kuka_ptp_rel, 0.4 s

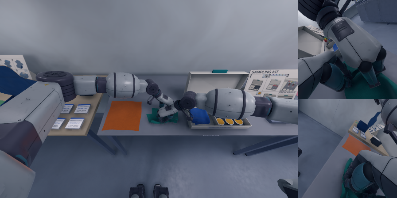R joints 80 57 -99 118 84 -38 -30, 476 -106 21, 0 1 -100, 8 100 1, 0, tips 18 49 153, 27 66 154, 5 65 154. L joints 86 26 -102 97 90 -40 -30, 566 -124 21, 1 0 -100, 8 100 0, 0, tips 23 -49 154, 33 -64 155, 6 -59 154. Torso joints 546. Base. Head 0 50. Camera 135 0 670, 64 0 -77, 0 -100 0

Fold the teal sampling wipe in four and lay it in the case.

R: PTP_REL {A1 -0.12, A2 -0.03, A3 -0.03, A4 -0.05, A5 -0.13, A6 0.09, A7 0.01}
R: GRIP(23.0)
R: SET_thumb({thumb_x -3.3, thumb_y -40.9, thumb_z 11.3})
R: SET_index({index_x 0.6, index_y 32.9, index_z 8.4})
R: SET_middle({middle_x -0.6, middle_y 24.9, middle_z 5.4})
L: PTP_REL {A1 -0.12, A2 0.02, A3 -0.07, A4 0.07, A5 -0.20, A6 0.11, A7 0.10}
L: GRIP(21.1)
L: SET_thumb({thumb_x -3.5, thumb_y 45.1, thumb_z 12.1})
L: SET_index({index_x 1.6, index_y -35.2, index_z 8.7})
L: SET_middle({middle_x -1.0, middle_y -28.9, middle_z 5.0})
